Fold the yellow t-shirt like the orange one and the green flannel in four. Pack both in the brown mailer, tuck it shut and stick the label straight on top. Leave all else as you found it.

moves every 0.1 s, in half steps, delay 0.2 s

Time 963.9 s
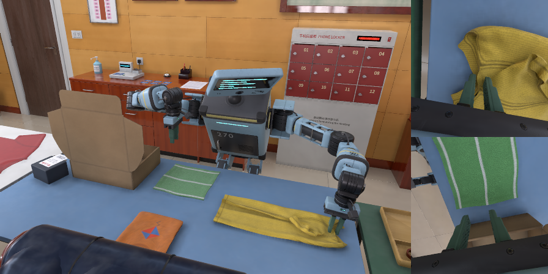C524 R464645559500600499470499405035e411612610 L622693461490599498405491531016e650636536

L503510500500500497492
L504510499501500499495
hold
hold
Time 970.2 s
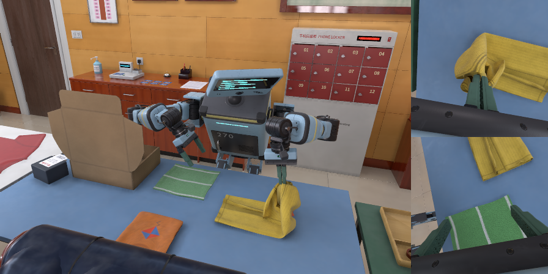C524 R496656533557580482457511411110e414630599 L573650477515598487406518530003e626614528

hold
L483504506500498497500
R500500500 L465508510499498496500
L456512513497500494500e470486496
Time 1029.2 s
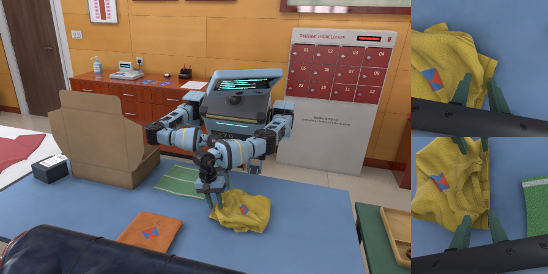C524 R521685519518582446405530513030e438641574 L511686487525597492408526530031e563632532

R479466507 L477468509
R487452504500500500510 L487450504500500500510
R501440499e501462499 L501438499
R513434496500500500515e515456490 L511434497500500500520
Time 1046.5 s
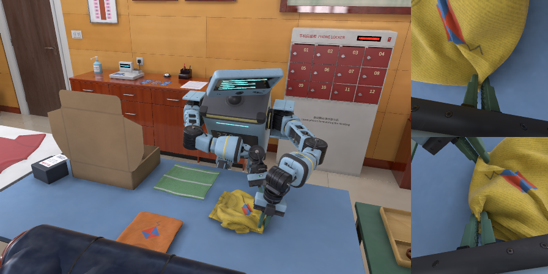C524 R566688496514572432403523505006e486641561 L555691465482598500597518482008e616638523

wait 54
R494480503503500500500 L494480500500500497500
R489458506504500499500 L490458501499500496500
R484446507504500499500 L486446503499500496500
R483450509 L486448506499500496500
R483452509503498500500e477468500 L484450504497498497500
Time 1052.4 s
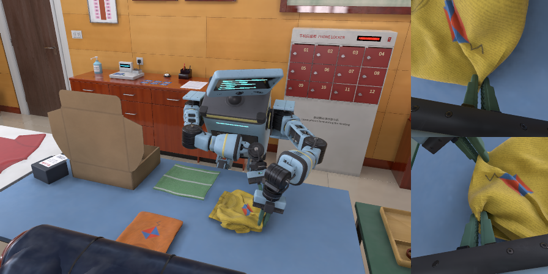C524 R564682497514573433403523505006e483637561 L554686465484599500597516482007e614634522

R482452507503498500500e476466502 L482452504
R479450507503500500500 L476452507497498497500
R477452509503500500500 L475454509497498497500
R476454507503498500500 L473454510496498499500
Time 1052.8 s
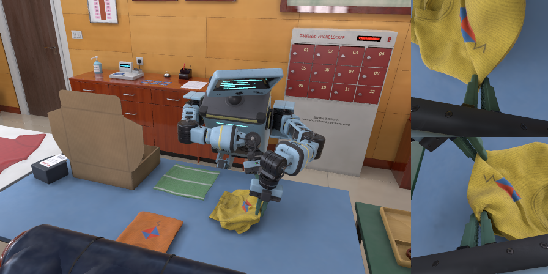C524 R561672499515574435403523505006e480632561 L551676466486599498598514483007e612630522

R476454507 L473456510e480472500
R473454507503498500500 L473454510497498497500e479466504
R472454509504498501500 L475454509497498497500
R473454510 L476454510497498500500
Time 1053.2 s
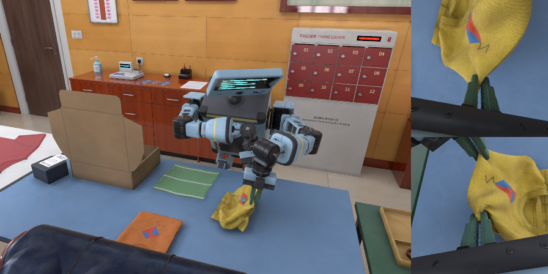C524 R555660501516576436403523504006e473626562 L544665468487599495598512484007e606623523

R473456510501496501500 L479454510497496500500
R473454510503492503500e475470509 L479448510496492499500
R470450510501490504500 L479444510496486501500
R470448513501488504500 L480442511496484501500
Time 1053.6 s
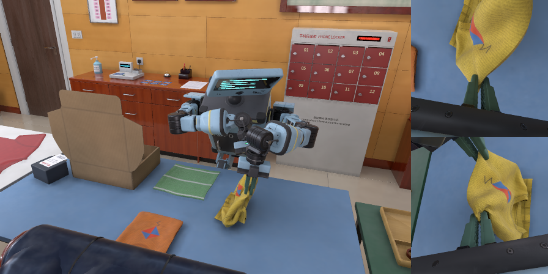C524 R549650503516577439403522502006e467620563 L539654470489599492599510486007e601617524

R469452514503488506500 L483442511497484500500
R468454513503490506500 L483444511497484500500
R469456512501490504500 L487450510496484501500
R470460510501488504500 L493460507497484503500
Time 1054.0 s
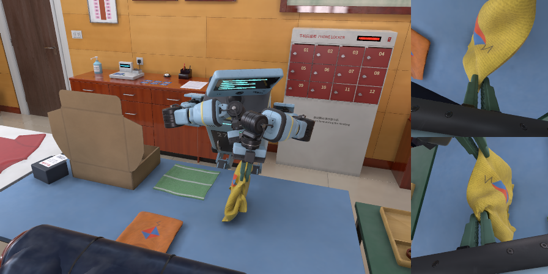C524 R543641505518578441402519495006e463616565 L535643472489599488599510496007e598612525

R473466507501486504500 L499472504499482504500
R476476504501484507500 L504480504500478506500e511484506
R477482503500480508500 L507484504500474506500
R477482503499476510500e477490511 L511484503501472507500
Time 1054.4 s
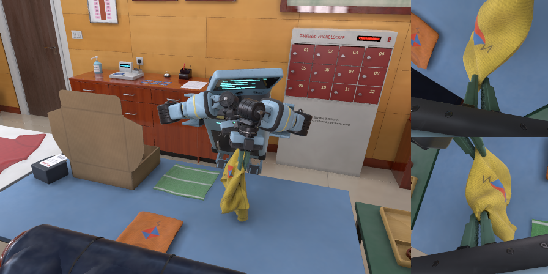C524 R536631508522580444402516485006e457613568 L534633474489598485599513511007e597606527

R477484500497474511490 L514488503501474507500
R477486497497474511500 L517488503501474507500
R477488494499474510500 L517488503501472507500
R479490493497474511500 L516490504501472507500
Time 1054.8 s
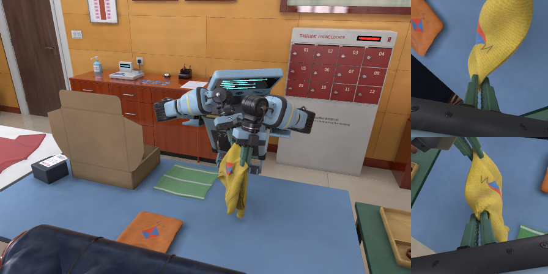C524 R531628508524581447405509469005e453611570 L536630475488598483594517529007e600605527

R479492493496474510500 L518492504500474508500
R482492490496474510500 L518494504501474510500
R483494489499474510500 L517496503503472508500
R486496486497474511500 L513498504504474507500
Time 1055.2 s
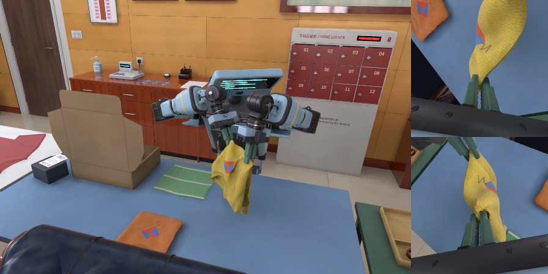C524 R526626507528582450413500451005e450612571 L540628475486597481585522548007e605605527

R487498485496474510500 L513500507504474507500
R491498483496472510500 L513500507504474507500
R491498483496472510500 L513500507504474507500e521496504
R493500482493474510500 L510500507506474508500
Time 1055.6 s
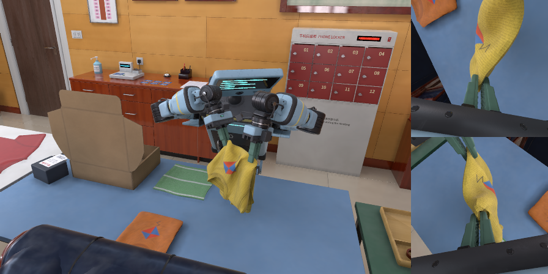C524 R523625504531583454424493435005e450613571 L543628476484597480572525565007e610606527

R490500479493474510500 L510498507504474510500
R489500477494474509500 L511500508506474508500
R489500477494474509500 L511500508506474508500
R489500477493474510500 L510500507506474508500
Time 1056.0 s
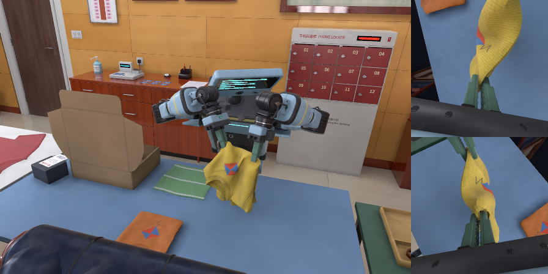C524 R521624499534584458442484420004e452614570 L546628478482596480553527580007e615606528

R489500477493474510500 L509500508506474508500
R489500477494474509500 L510500510506474508500
R487500479494474509500 L511500508504476507500
R491500486497484506500 L506500506501484504500
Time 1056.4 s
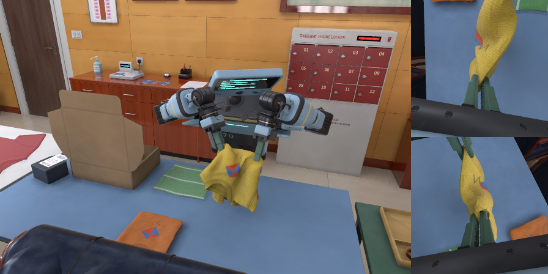C524 R518625494537585462460477411004e455614568 L548628480480596480534526590007e619607528

hold
R500500500499500501500
hold
hold
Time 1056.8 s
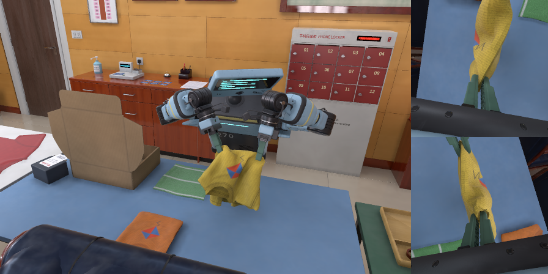C524 R516625491538585464470475408004e457613568 L549628481479596479525526593007e621608528

hold
hold
hold
hold
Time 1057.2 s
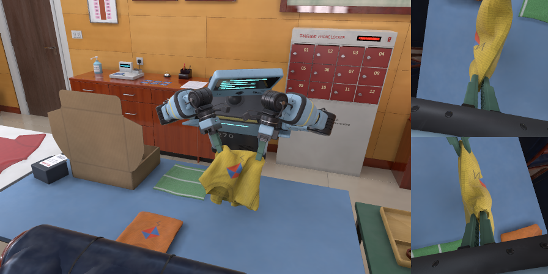C524 R517625491537585463470474408004e457613568 L549628481479596479525526593007e621608528

hold
hold
hold
hold
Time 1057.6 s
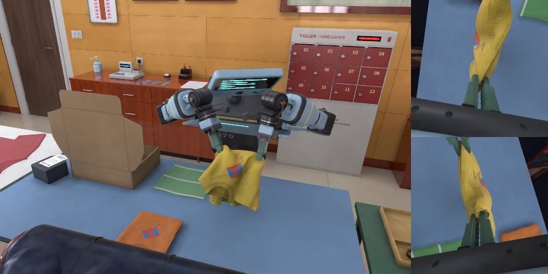C524 R517625491537585463470474408004e457613568 L549628481479596479525526593007e620608528

R500498500500498500500
Re500490503
R500500500 Le501498501
hold
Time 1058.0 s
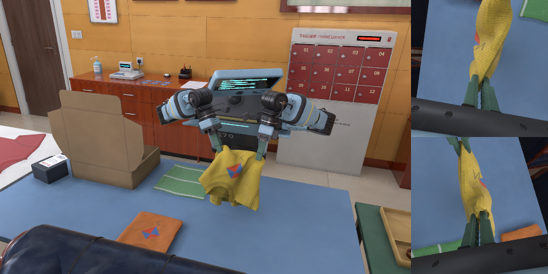C524 R516625491537585463470474408004e457613568 L549628481479596479525526593007e620608528

hold
hold
hold
hold
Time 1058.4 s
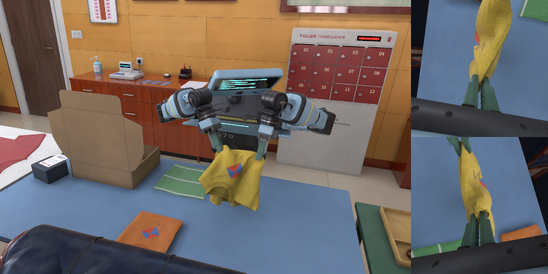C524 R517625491537585464470474408004e456612568 L549628481479596479525526593007e621607528

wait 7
R499500496499500501500 L499500496499500501500
R490496479490500504500 L490496479492500503500
R480492461483502509500 L481492459482502504500
R476492451479502510500 L477490452476502507500
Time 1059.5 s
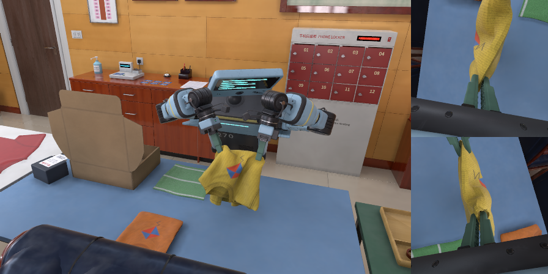C524 R516624490537585462470472409004e457612568 L549628480479595478525527593007e620607528

R477496449477502511500 L478492451476500507500
R478496451477502511500 L480494449476500507500e491500497
R478496451476500510500 L480496449476502507500e496502499
R478496451476500510500 L480494452476502507500e493506496
